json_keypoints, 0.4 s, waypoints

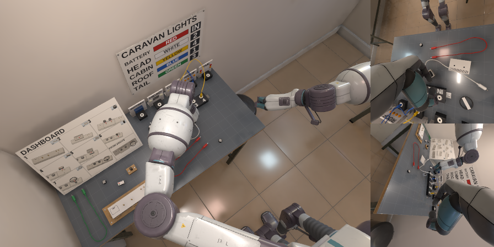R 607 -125 989, 52 -24 -82, 42 91 0, 8, tips 24 38 133, 26 79 135, 9 55 93. L 779 236 912, 47 28 -83, 60 58 54, 8, tips 25 -38 133, 26 -79 135, 9 -55 93. Base. Camera 366 461 1911, 34 -22 -92, -53 -85 0
{"right": {"points": [544.1, -96.0, 1086.8, 600.9, -137.5, 988.6, 612.7, -111.9, 988.6], "thumb": [24.4, 38.1, 133.2], "index": [26.1, 78.8, 135.1], "middle": [8.7, 54.5, 93.1]}, "left": {"points": [722.0, 202.4, 1011.7, 787.2, 244.8, 919.3, 770.0, 228.2, 903.9], "thumb": [24.5, -37.9, 133.3], "index": [26.2, -78.9, 135.4], "middle": [8.7, -54.7, 92.8]}, "base": [0.0, 0.0, 0.000]}

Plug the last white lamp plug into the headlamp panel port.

{"right": {"points": [544.2, -96.1, 1086.9, 601.0, -137.5, 988.6, 612.7, -111.9, 988.7], "index": [26.0, 79.3, 135.2], "middle": [8.7, 54.6, 93.2]}, "left": {"points": [717.2, 242.6, 1003.4, 775.4, 288.3, 907.9, 751.2, 282.0, 894.4], "thumb": [24.4, -37.2, 133.2], "index": [25.9, -79.3, 135.0], "middle": [8.7, -54.4, 92.7]}}
